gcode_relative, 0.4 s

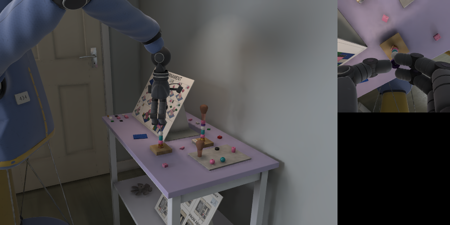R 696 -9 121, -1 0 -100, -8 -100 0, 4, tips 0 -15 159, 15 10 160, -15 13 161. Base. Camera 821 -1088 508, -8 95 -30, 100 9 0

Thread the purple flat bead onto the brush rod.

G91 G1 X-0.1 Y0.1 Z-22.0 A0.0 B0.0 C0.0 S0.0
